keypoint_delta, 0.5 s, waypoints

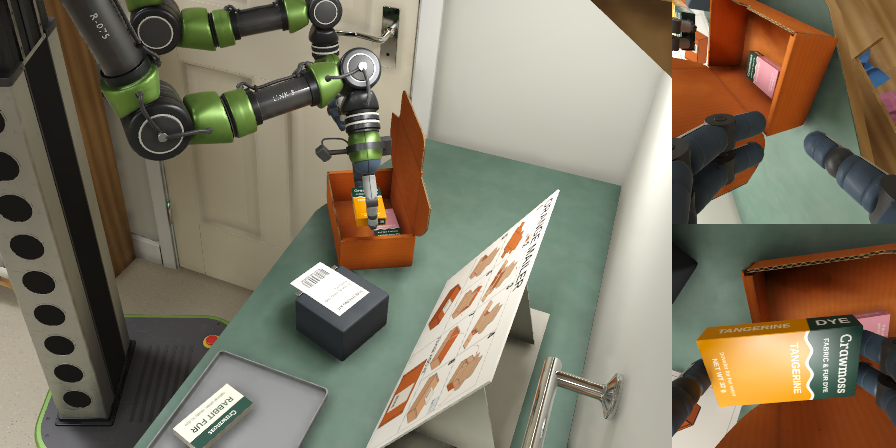R 77 766 1026, 11 99 1, -9 0 100, 89, tips 0 -54 146, 12 52 147, -12 52 147. L 34 762 1314, 30 64 -70, -25 76 60, 25, tips 0 22 145, 12 -20 146, -12 -20 146. Base. Camera 908, 1 62 78, 100 -2 0

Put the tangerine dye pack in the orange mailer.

R490518587500501516497501486t500512501i500490501m500491501 L500500500499503503501497498t500500500i500500500 B500500500
